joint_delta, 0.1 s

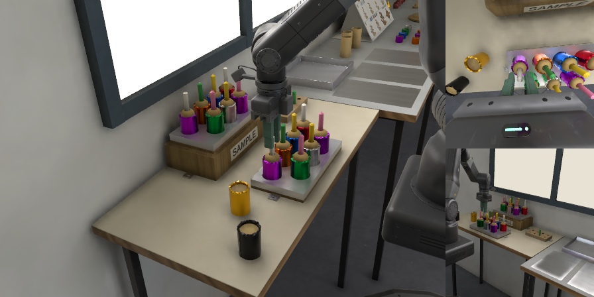R joints -23 28 105 0 47 23, 440 91 124, 0 0 -100, 0 -100 0, 22. Torso joints 424. Base. Camera 60 863 607, 48 -72 -50, -85 -52 -7

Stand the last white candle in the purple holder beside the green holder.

R500481491500528500500 B500500500
